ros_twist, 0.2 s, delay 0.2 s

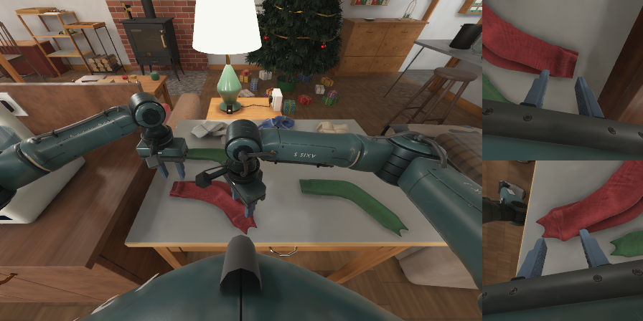R 358 -4 833, 0 0 -100, 84 54 0, 51. L 454 200 841, -1 0 -100, 3 100 0, 40. Base. Head 0 45. Camera 111 0 1241, 71 0 -71, 0 -100 0

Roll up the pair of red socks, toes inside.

right_twist: {linear: {x: 0.014, y: 0.017, z: -0.073}, angular: {x: -0.01, y: 0.00, z: 0.03}}
right_gripper: {position: 0.051}
left_twist: {linear: {x: 0.000, y: 0.000, z: 0.000}, angular: {x: 0.00, y: 0.00, z: 0.00}}
left_gripper: {position: 0.040}
cmd_vel: {linear: {x: 0.000, y: 0.000}, angular: {z: 0.00}}
head: {pan: 0.00, tilt: 0.00}
